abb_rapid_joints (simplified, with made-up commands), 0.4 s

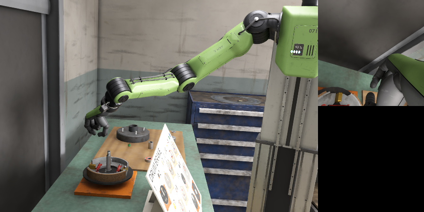R joints 25 44 55 -86 70, 416 -644 1007, -20 0 -98, -9 -100 2, 4, tips 18 33 106, 19 60 108, 7 44 74, -10 41 66. Torso joints 896. Base. Camera 1294 -4 1380, -89 -40 -22, -42 90 6
MoveAbsJ [24.6,44.5,55.0,-85.9,70.0], v10, fine, tool0;
g_MoveTo 3.8;
Set_thumb [17.9,33.2,106.2];
Set_index [18.6,60.2,108.2];
Set_middle [6.5,43.7,73.8];
Set_ring [-10.0,40.5,65.8];
Set_torso [896.1];
Set_base [0.0,0.0,0.0];

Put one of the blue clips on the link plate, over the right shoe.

MoveAbsJ [24.6,44.4,55.0,-85.9,69.9], v10, fine, tool0;
g_MoveTo 52.4;
Set_thumb [18.4,-4.1,124.5];
Set_index [14.4,99.8,124.7];
Set_middle [6.5,43.5,73.5];
Set_ring [-10.0,40.4,65.4];
